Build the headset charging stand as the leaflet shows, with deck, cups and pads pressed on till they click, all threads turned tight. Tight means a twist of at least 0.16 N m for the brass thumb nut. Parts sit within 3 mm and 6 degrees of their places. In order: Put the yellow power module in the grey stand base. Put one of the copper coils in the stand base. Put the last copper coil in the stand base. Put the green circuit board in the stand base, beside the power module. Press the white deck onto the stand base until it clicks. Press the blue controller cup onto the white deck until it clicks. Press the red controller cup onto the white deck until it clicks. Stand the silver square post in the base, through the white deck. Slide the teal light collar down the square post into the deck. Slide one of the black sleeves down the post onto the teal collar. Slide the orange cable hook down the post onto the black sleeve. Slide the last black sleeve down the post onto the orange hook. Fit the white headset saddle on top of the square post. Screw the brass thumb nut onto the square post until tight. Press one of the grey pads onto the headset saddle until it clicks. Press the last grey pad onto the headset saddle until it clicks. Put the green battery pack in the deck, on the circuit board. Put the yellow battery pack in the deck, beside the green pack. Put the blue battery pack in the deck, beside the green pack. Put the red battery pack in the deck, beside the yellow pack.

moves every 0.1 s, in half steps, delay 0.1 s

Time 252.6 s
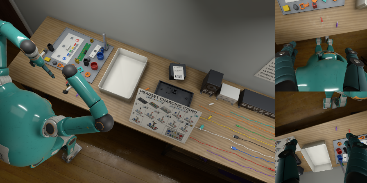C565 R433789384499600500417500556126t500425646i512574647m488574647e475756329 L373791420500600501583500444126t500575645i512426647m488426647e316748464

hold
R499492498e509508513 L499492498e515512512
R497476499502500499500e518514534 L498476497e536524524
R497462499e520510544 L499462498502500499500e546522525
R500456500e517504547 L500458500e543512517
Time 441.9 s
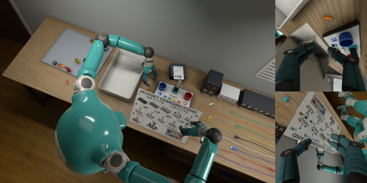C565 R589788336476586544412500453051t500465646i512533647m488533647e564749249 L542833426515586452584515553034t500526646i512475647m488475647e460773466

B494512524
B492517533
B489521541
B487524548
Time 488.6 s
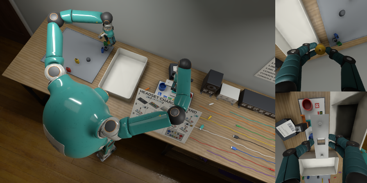C565 R584805411499600499462498407035t500474644i512526646m488526646e562748343 L471804487499600501431499573021t500519645i512481647m488481646e399748481

R526536522 L528508469
R510528508 L511518485
hold
L500500500
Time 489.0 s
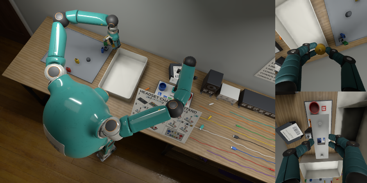C565 R589810415499600499463499407035t500474644i512526646m488526646e562752347 L476804481499600500432499574021t500519645i512481647m488481646e403748481

hold
R501502501
R504502510 Li500514494
R508504520
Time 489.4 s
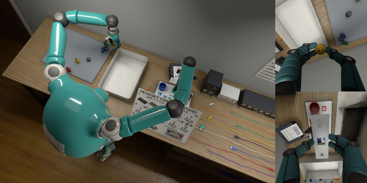C565 R589810416500600499463499407035t500474644i512526646m488526646e561752348 L476804481500600500432500574021t500519645i512481647m488481646e403748481

R514504533
R516506542
R514512536
R510518523500500500500
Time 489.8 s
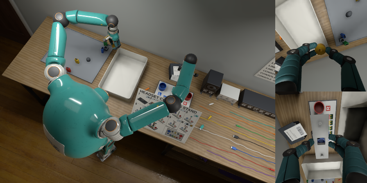C565 R592811423499600499463499407035t500474644i512526646m488526646e559755358 L476804481500600500432500574021t500519645i512481646m488481646e403748481

R505518512
R501516501
R500510500
hold
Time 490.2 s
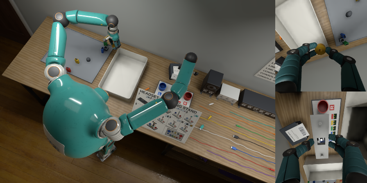C565 R593815425499600499463499407035t500474644i512526646m488526646e558757360 L476804481500600500432500574021t500519645i512481646m488481646e403748481

hold
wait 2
R501500499
R501504499
R500508500
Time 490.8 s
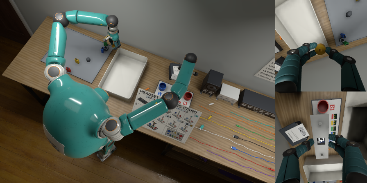C565 R594815425499600499463499407035t500474644i512526646m488526646e558758360 L476804481500600500432500574021t500519645i512481646m488481646e403748481

R499512499
R499514499
R500514500
hold
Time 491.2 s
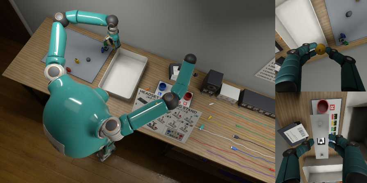C565 R593818425499600499463499407035t500474644i512526646m488526646e559759360 L476804481500600500432500574021t500519645i512481646m488481646e403748481

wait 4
R500502500
hold
hold
Rt500507498i500494499m500494499
Rt500499500i500499500m500499500
Rt500498500i500501500m500501500
Rt500498500i500503500m500503500
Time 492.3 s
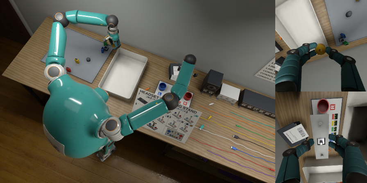C565 R593819425499600499463499407038t500472645i512527646m488527646e559759360 L476804481500600500432500574021t500519645i512481646m488481646e403748481

R499502501t500498500i500503500m500503500
hold
R500500500t500498500i500502500m500502500
Rm500502500
R500492500t500498500i500502500
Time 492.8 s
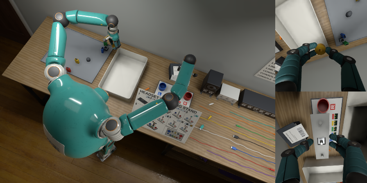C565 R593819425499600499463499407043t500469645i512530646m488530646e559759360 L476804481500600500432500574021t500519645i512481646m488481646e403748481

R500476500t500498501
R489460499503508500500
R472450499504520499500
R452444498507536499500
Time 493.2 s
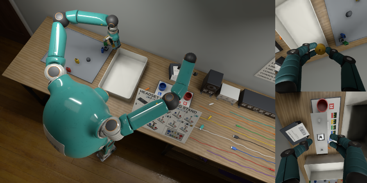C565 R590812425499600501457500410046t500467645i512531646m488531646e559755358 L476804481500600500432500574021t500519645i512481646m488481646e403748481

R425442498511554501500e505448446
R408442497514564504500e503446441
R402442497515568505500e498450445 Le499494499
R404444498515570508500e494454454
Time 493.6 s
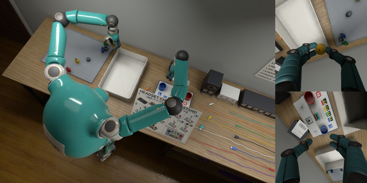C565 R572799425500599511422507437047t500467646i512531646m488531646e559744346 L476804481499600500432500574021t500519645i512481646m488481646e403748481

R404442498517570509500e491456460
R405446497516568512500
R409450498515566513500
R426470499512552513500
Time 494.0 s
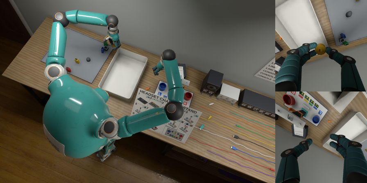C565 R552787425500597523401504484047t500467646i512531646m488531646e557735338 L476804481500600500432500574021t500519645i512481646m488481646e403747481

R453508499508532509500
R477524499504518504500
R494516500
hold
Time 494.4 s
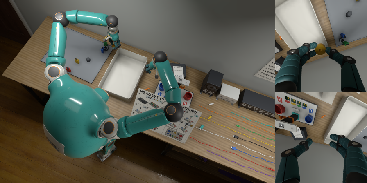C565 R545789425501597526400501500047t500467646i512531646m488531646e557734337 L476804481500600500432500574021t500519645i512481646m488481646e403747481

hold
hold
B500499498
B501495491
R500500500 B502489480
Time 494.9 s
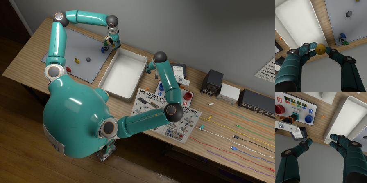C565 R545789424500597526400500500047t500467646i512531646m488531646e557734335 L477804481500600500433500574021t500519645i512481646m488481646e405747481

B503482469
B503476459
L503500497501500501500 B503472452
B504468447
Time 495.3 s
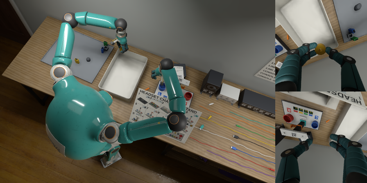C565 R559789408503597526401500511047t500467646i512531646m488531646e562734315 L497804471500600500441500580021t500519645i512481646m488481646e427747478

B504466442
L501498498 B504465439
B504465440
B504465441
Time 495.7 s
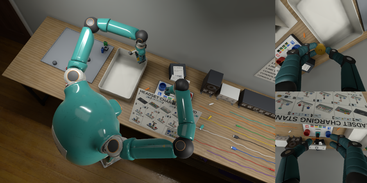C565 R578789376507597525404500528047t500467646i512531646m488531646e565734284 L528804449499600501456499590021t500519645i512481646m488481646e461747468

B504468445
B503471450
B503476458
B503481467
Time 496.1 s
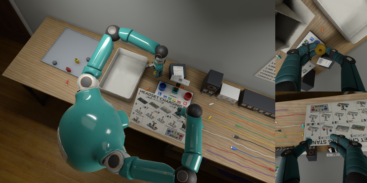C565 R590789344511596524410500543047t500467646i512531646m488531646e562734257 L552804425499600501470499596021t500519645i512481646m488481646e488747455

B502486476
B501492486
hold
hold
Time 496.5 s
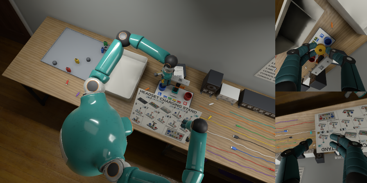C565 R593789331513596523413500548047t500467646i512531646m488531646e561734249 L561804414499600501477499597021t500519645i512481646m488481646e496747450

hold
hold
hold
hold
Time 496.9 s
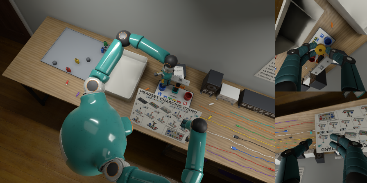C565 R593789332513597523412500548047t500467646i512531646m488531646e561734249 L560804415500600501476499597021t500519645i512481646m488481646e496747451

hold
hold
L519500506500498500500
L542498514500494500500
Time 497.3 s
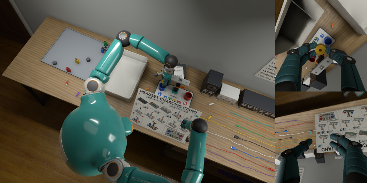C565 R593789332513597523412500548047t500467646i512531646m488531646e561734249 L562804415500600501476499597021t500519645i512481646m488481646e497747450

L564500522499492502500
L581500528501488503500
L593498532501488503500
L597498533500488500500
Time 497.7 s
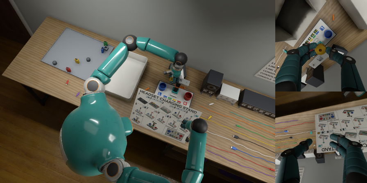C565 R593789332513597523412500548047t500467646i512531646m488531646e561734249 L578803421497600500468499595021t500519645i512481646m488481646e509750442

L589502530500488500500
L576506526502490501500
L557514519502492501500
L536530512503494499500
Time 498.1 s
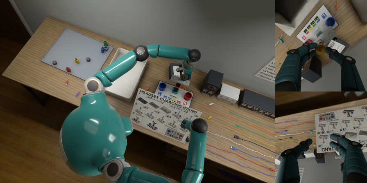C565 R593789332513597523412500548047t500467646i512531646m488531646e561734249 L595805427496600499461499592021t500519645i512481646m488481646e523755427

L517532506
L505518504
hold
hold
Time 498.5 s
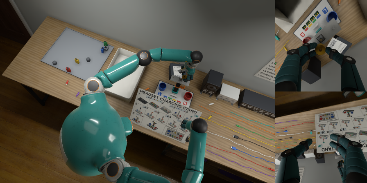C565 R593789332513597523412500548047t500467646i512531646m488531646e561734249 L597809428497600500460499592021t500519645i512481646m488481646e525758426

hold
L493500496
L484500492498500499500
L479500493
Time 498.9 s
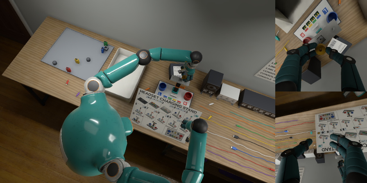C565 R593789332513597523412500548047t500467646i512531646m488531646e561734249 L595809427497600500460499592021t500519645i512481646m488481646e523757428

L479502493497500501500
L484506492497500501500
L491508495
L496506499498500499500
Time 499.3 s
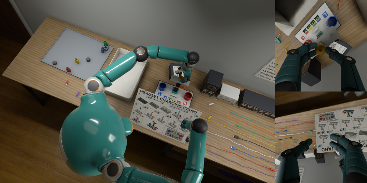C565 R593789332513597523412500548047t500467646i512531646m488531646e561734249 L592810425497600499460500592021t500519645i512481646m488481646e520757432

hold
hold
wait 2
L500502500
L500510500
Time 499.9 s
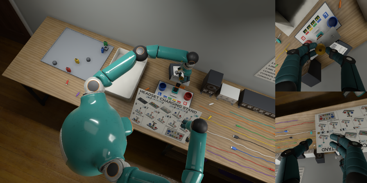C565 R593789332513597523412500548047t500467646i512531646m488531646e561734249 L592811425497600498460501592021t500519645i512481646m488481646e520757433

L500516500
L498512499
hold
hold
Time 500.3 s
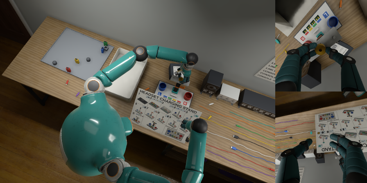C565 R593789332513597523412500548047t500467646i512531646m488531646e561734249 L592813425497600498460501592021t500519645i512481646m488481646e519758433

hold
L502502501500522500500
L502502501498550499500t500486495
L500502500498582499500
L501502498496606499500
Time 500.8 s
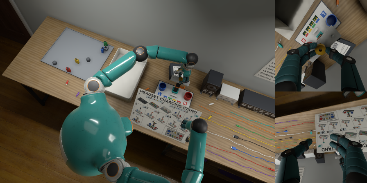C565 R593789332513597523412500548047t500467646i512531646m488531646e561734249 L592813425497600498484501599020t500519645i512482646m488482646e520758433

L503502499496616499500
L503502499496620499500
L501502496496618499500
L499502496496620499500
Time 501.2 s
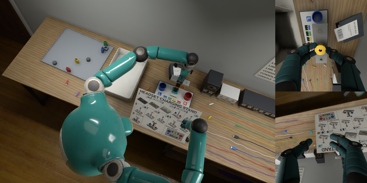C565 R593789332513597523412500548047t500467646i512531646m488531646e561734249 L592813425497600498564503576020t500519645i512482646m488482646e520760433

L499502496496618499500
L499502497496618499500
L499502497496618499500
L499502497496620499500
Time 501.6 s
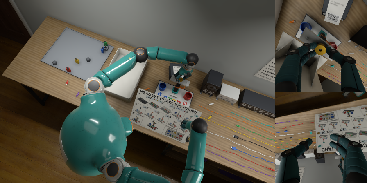C565 R593789332513597523412500548047t500467646i512531646m488531646e561734249 L592813425497600498600503499020t500519645i512482646m488482646e520761433

L498502499496620499500
L498502499496618499500
L496502499496620499500
L496502499496618499500
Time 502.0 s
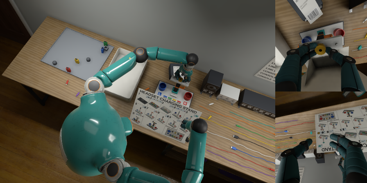C565 R593789332513597523412500548047t500467646i512531646m488531646e561734249 L592813424497600498563500422020t500519645i512482646m488482646e520762434

L497502501496618499500
L499502502496618499500
L499502502496618499500
L497502501496618499500
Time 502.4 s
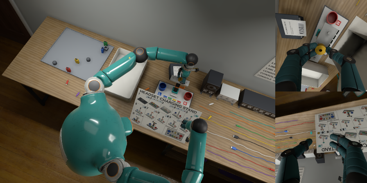C565 R593789332513597523412500548047t500467646i512531646m488531646e561734249 L591813424497600498480498402020t500520646i512482646m488482646e520763434

L497502501496618499500
L499502502496620499500i500512496
L499502502496618499500
L499502502496610499500
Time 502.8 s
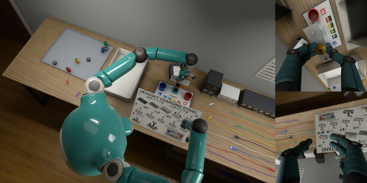C565 R593789332513597523412500548047t500467646i512531646m488531646e561734249 L591813425497600499412497453020t500520646i512482646m488482646e520764435

L500502500496570499500
L500502500498526499500
hold
hold
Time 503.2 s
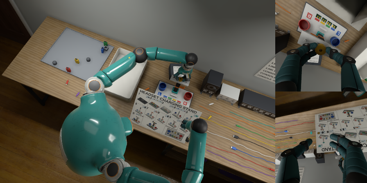C565 R593789332513597523412500548047t500467646i512531646m488531646e561734249 L591813425498600498400498494020t500520646i512482646m488482646e519764435

Lt500489496i500509497m500508498
Lt500496499i500503499m500503499
L500502500499496502500t500501500i500499500m500499500
L500502500501488503500t500502500i500498500m500498500
L500502500502450501500t500503500i500497500m500497500e500492500
L501502498504408501500t500503500i500497500m500497500
